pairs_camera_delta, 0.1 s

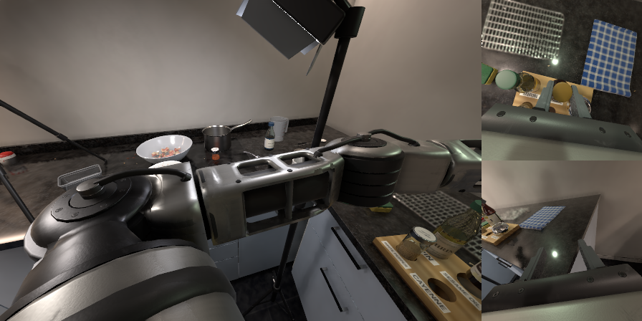R 473 529 -193, 75 -5 66, 61 42 -67, 62. L 553 153 285, 50 70 51, 14 52 -84, 31. Base. Head 55 32. Camera 477, 0 -85 -53

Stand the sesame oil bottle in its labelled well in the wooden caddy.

R: position x=+0 y=+0 z=+0 | L: position x=+0 y=-1 z=-1 rotation rx=+0.0 ry=+0.0 rz=-0.1 grip=-4 | base forward=+0 left=+0 turn_left=+0.0
